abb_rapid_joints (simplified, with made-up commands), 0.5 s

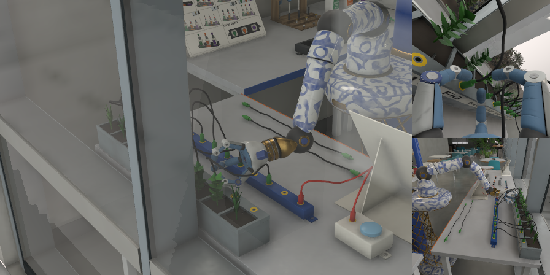R joints -24 71 -3 78 49 -58 38, 787 126 122, 94 -30 -14, -20 -85 50, 38, tips 0 -26 133, 25 15 132, -22 13 133. Torso joints 576. Base. Camera 1644 1355 1013, -50 -73 -47, -81 59 -5
MoveAbsJ [-24.0,70.7,-2.6,77.8,49.2,-57.7,38.0], v10, fine, tool0;
g_MoveTo 37.8;
Set_thumb [0.0,-26.3,132.8];
Set_index [24.6,14.5,132.5];
Set_middle [-22.4,12.9,132.8];
Set_torso [576.0];
Set_base [0.0,0.0,0.0];

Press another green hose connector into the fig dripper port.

MoveAbsJ [-24.1,70.9,-2.5,77.7,49.3,-57.9,38.0], v10, fine, tool0;
g_MoveTo 35.4;
Set_thumb [0.0,-26.1,132.9];
Set_index [22.1,12.7,132.7];
Set_middle [-22.0,12.8,133.0];
Set_base [-0.2,0.1,0.0];
